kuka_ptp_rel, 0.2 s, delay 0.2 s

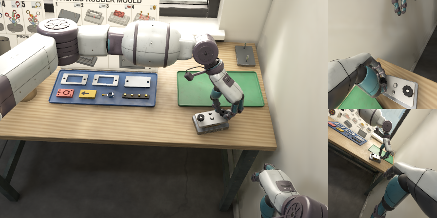R joints 92 12 -65 82 78 -71 -21, 738 199 175, 0 0 -100, 14 99 0, 119, tips 21 -14 152, 30 130 154, 6 130 155. L joints 62 71 -42 81 97 -55 -37, 721 576 67, 0 0 -100, -83 56 0, 15, tips 22 -40 152, 33 -77 154, 9 -75 154. Torso joints 470. Base. Camera 475 -55 916, 3 61 -79, 100 -4 1

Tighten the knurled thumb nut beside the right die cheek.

R: PTP_REL {A1 -0.09, A2 0.01, A3 -0.01, A4 -0.04, A5 0.01, A6 0.04, A7 -0.06}
L: PTP_REL {A1 6.27, A2 -5.92, A3 -1.35, A4 -10.02, A5 0.34, A6 -15.70, A7 -20.82}
L: GRIP(0.4)
